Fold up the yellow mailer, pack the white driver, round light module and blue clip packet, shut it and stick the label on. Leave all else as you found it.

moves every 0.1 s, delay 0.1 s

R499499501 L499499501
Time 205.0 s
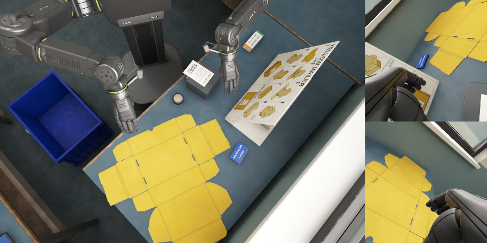C575 R459705308500600500524500403081t513490603i518589604m503590605r489590602l476588586e382656357 L545730354500600500476500597081t513510603i518411604m503410605r489410602l476412586e583686439

R499497501 L499497501
R499492501e501493499 L499491501e500492499
R499483501e501484499 L499483501e500483499
R499474501e501476499 L499474501e500475499
R499467501e501472500 L499468501e500471499
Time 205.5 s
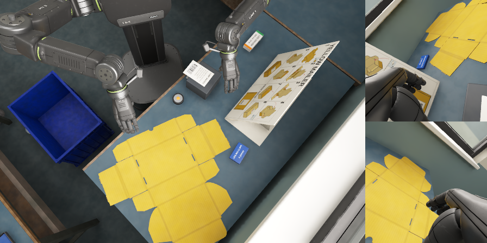C575 R459702308500600500524500403081t513490603i518589604m503590605r489590602l476588586e382654358 L545728354500600500476500597081t513510603i518411604m503410605r489410602l476412586e583684439

R499467501e501472500 L499467501e500471499
R499470501e501472500 L499469500e500472498
R499472501e501473500 L499471500e500472499
R499474501e501474500 L499473501e500474499
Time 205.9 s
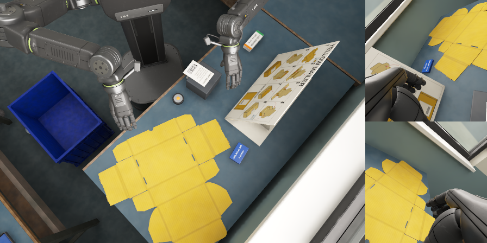C575 R459692308500600500524500403081t513490603i518589604m503590605r489590602l476588586e382644358 L545717354500600500476500597081t513510603i518411604m503410605r489410602l476412586e583674439

R499473501e501475499 L499474501e500474499
R499473501e501474499 L499473501e500474499
R499473501e501474499 L499473501e500473499
R499478501e501475499 L499477501e500474499
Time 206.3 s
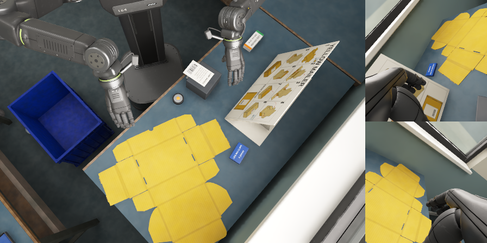C575 R459683308500600500524500403081t513490603i518589604m503590605r489590602l476588586e382636358 L545708354500600500476500597081t513510603i518411604m503410605r489410602l476412586e583665439

R499485501e501482498 L499485501e500480499
hold
hold
hold
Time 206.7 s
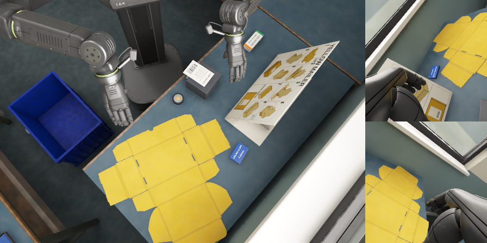C575 R459677308500600500524500403081t513490603i518589604m503590605r489590602l476588586e382629357 L545702354500600500476500597081t513510603i518411604m503410605r489410602l476412586e583658439

hold
hold
B503497502
B510490506
B519480512
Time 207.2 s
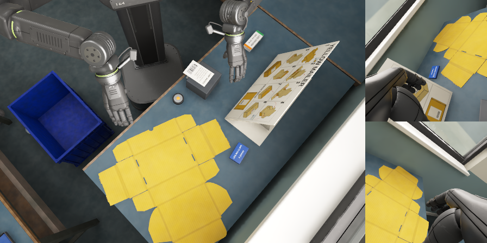C575 R459677308500600500524500403081t513490603i518589604m503590605r489590602l476588586e382629357 L545702354500600500476500597081t513510603i518411604m503410605r489410602l476412586e583658438

B529471518
B537463523
B543458527
B546455529
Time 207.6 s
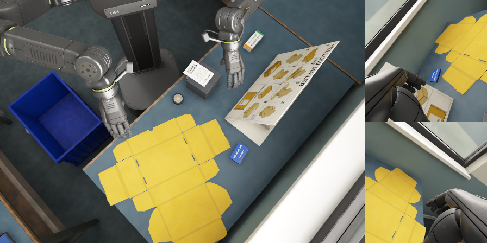C575 R458677296500600500529500404081t513490603i518589604m503590605r489590602l476588586e378629341 L541702345500600500471500596081t513510603i518411604m503410605r489410602l476412586e576658431

B546455529
B544457527
B539461524
B533467520
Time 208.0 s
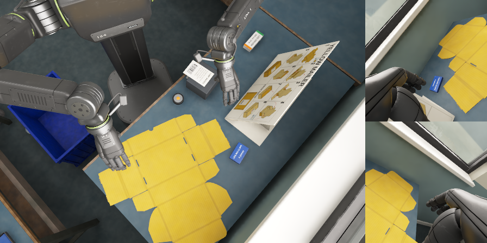C575 R457677273500600500536500407081t513490603i518589604m503590605r489590602l476588586e374629312 L536703329500600500464500593081t513510603i518411604m503410605r489410602l476412586e564658419

B524476515
B514486509
hold
hold
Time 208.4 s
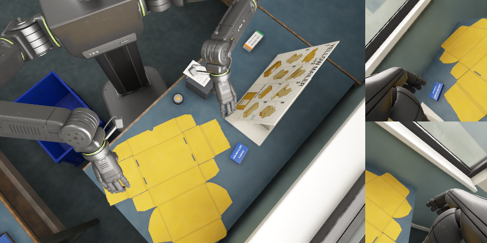C575 R457678260500600500541500409081t513490603i518589604m503590605r489590602l476588586e373628296 L534703320500600501459499591081t513510603i518411604m503410605r489410602l476412586e558658412

hold
hold
hold
hold
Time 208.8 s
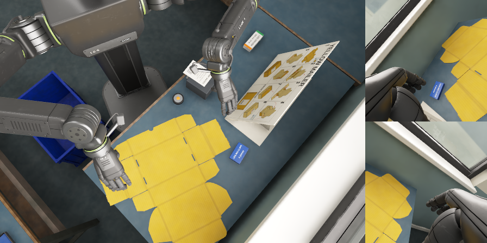C575 R458677262500600500541500409081t513490603i518589604m503590605r489590602l476588586e373628296 L534702322500600500459500591081t513510603i518411604m503410605r489410602l476412586e558658411

hold
hold
R499499502
Lt512493502i500495498m500498500
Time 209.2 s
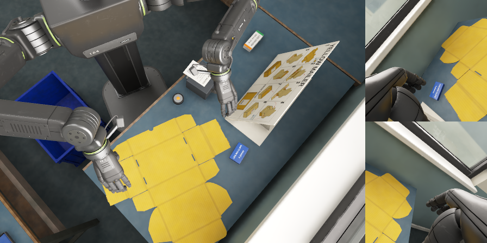C575 R458677261500600500541500409081t513490603i518589604m503590605r489590602l476588586e373629296 L534702321500600500459500591081t513510603i518411604m503410605r489410602l476412586e558658411

Lt538470498i502485492m500488498r499495498l499499499
Lt550444484i503478487m500477493r498486494l497495496
Lt536426467i504475481m500469485r497474485l493489492
Lt503429460i503482485r497479487l492487489
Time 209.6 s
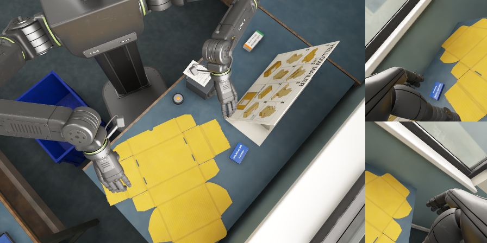C575 R458677261500600500541500409081t513490603i518589604m503590605r489590602l476588586e373629296 L534702321500600500459500591074t548486603i519399599m503399603r489405600l476412586e558658411

Lt484452471m500487490r498483487l493488488
Lt485478487m500494495
Lt491494498i501500500m500502502r499497496
Lt494504507i502509508m501539517r501519513l499503502
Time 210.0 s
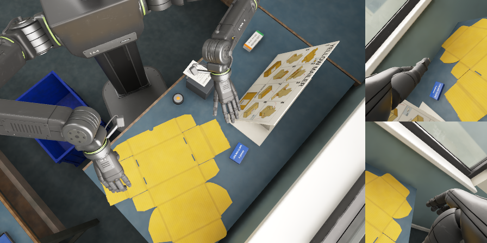C575 R458677261500600500541500409081t513490603i518589604m503590605r489590602l476588586e373629296 L534702321500600500459500591025t552416563i522383586m503375589r486380584l468400576e558658411

Lt490511513i502514511m501581501r503563514l504533514
Lt484516514i502517512m501583467r506586483l511563499
Lt481514509i501515508m501552452r505566454l513563470
Li501509504r503530455l505537458
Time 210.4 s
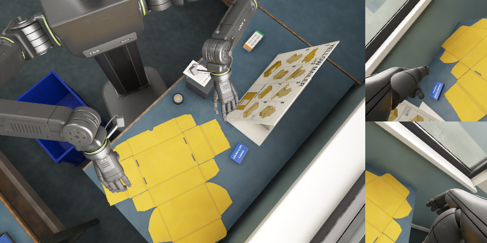C575 R458677261500600500541500409081t513490603i518589604m503590605r489590602l476588586e373629296 L534702321500600500459500591000t541425576i524398598m504451593r489440598l476432589e558658411

Li500504501m500502487r501504477l504509472
Lt498502501i500500499m500500494r500500494l503500491
Lt500502500i500498498m500500495r500499495l501499496
L499500499t500501500l501499497
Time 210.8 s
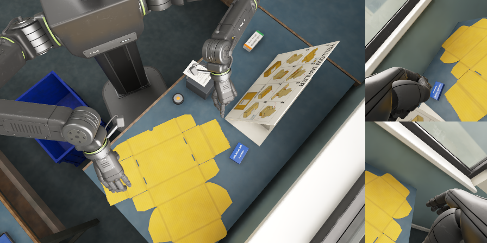C575 R458677261500600500541500409081t513490603i518589604m503590605r489590602l476588586e373629296 L534702321500600500459500591000t527433580i524411604m505467557r492469553l481469549e558658411

L498501496499502499500
L498503492499504498500e501503492
L496505486498507497500e502509488
L495507481497509496500i501497498e502512484
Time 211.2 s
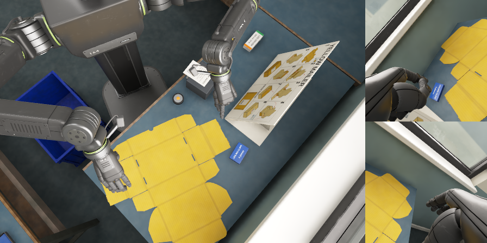C575 R458677261500600500541500409081t513490603i518589604m503590605r489590602l476588586e373629296 L534703320501600500461501592000t527434580i524411604m505467553r492468549l482468546e558658410

L493510475495511495500i501497498e502517480
L491513472494513495500i501497498e502522479
Re501500500 L489517469493514495500i500497498e500528477
L488521468492514496500i500497498e498534477
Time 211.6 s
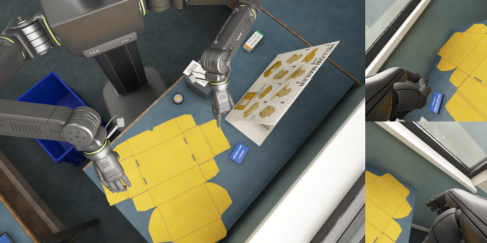C575 R458677261500600500541500409081t513490603i518589604m503590605r489590602l476588586e373629296 L532706312505600495472506596000t527434580i524411604m505467553r492468549l482468546e558663404

L488524468491513497500i500497498e496540479
L489527470491512498500i500496498e494546484
L492530474490510498500e491550489
L496533479491507499500e488554495
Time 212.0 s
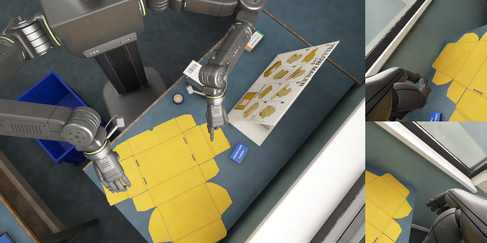C575 R458677261500600500541500409081t513490603i518589604m503590605r489590602l476588586e373628296 L529714300507599486488515598000t527434580i524411604m505467553r492468549l482468546e557675397

L501536485491504499500i501497498e486552501
L506537491493502499500i501497498e484550506
L509537497494500498500i501497498e483546511
L511534502495499498500i500497498e483540513
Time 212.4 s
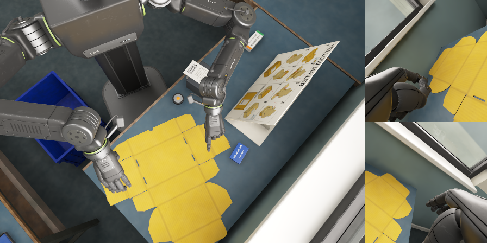C575 R458677261500600500541500409081t513490603i518589604m503590605r489590602l476588586e373628296 L528725294507597476495524597000t527434580i524411604m505467553r492468549l482468546e553692397

L512531505497498498500i500497498e485533513
L511526506498497498500i500497498e487525512
L509519506i501497498e490519508
L505511504i501496498
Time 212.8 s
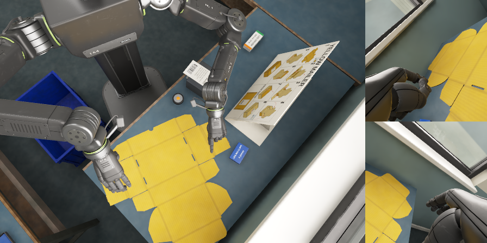C575 R458677261500600500541500409081t513490603i518589604m503590605r489590602l476588586e373628296 L533736294509596473494528596000t527434580i523411604m505467553r492468549l482468546e548704401

hold
L500501501
Li500497498
Li500497498
